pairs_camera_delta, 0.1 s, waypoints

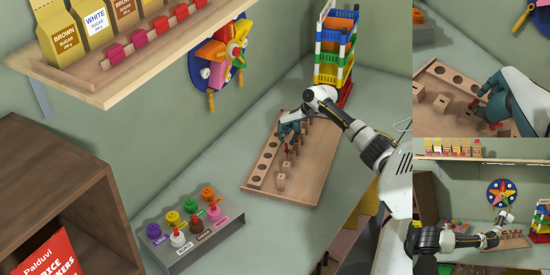R 295 12 1691, -1 86 50, -91 -21 34, 7, tips 15 31 124, 16 62 126, 7 43 74, -10 41 66, -21 39 59. Base. Camera 1250, -10 -76 -65

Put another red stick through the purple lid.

position x=+1 y=+17 z=+17 rotation rx=+0.2 ry=+0.2 rz=+0.2 grip=-7 thumb thumb_x=+0 thumb_y=+5 thumb_z=+0 index index_x=+0 index_y=-7 index_z=+0 middle middle_x=+0 middle_y=+0 middle_z=+0 ring ring_x=+0 ring_y=+0 ring_z=+0 little little_x=+0 little_y=+0 little_z=+0 | base forward=+0 left=+0 turn_left=+0.0
